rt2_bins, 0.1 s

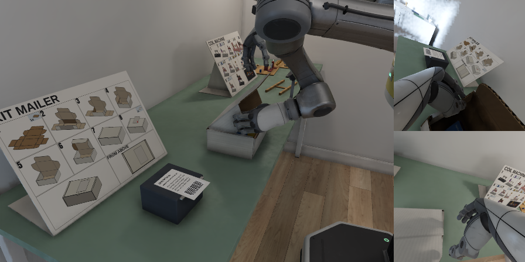R 551 -83 1026, -28 28 -92, 74 -55 -39, 66, tips 12 10 134, 25 92 136, 6 92 135, -11 92 131. L 558 161 917, 79 -46 -40, -45 -88 14, 0, tips 17 -40 134, 25 -56 134, 7 -58 136, -12 -57 130. Base. Camera 405 978 1282, 30 -84 -45, -94 -33 0

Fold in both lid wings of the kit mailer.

0 131 147 132 127 128 154 94 128 128 128 128 128 128 128 128 128 128 128 128 128 128 128 128 128 128 254 128 128 128 128 128 128 128 128 128 128 128 128 128 128 128
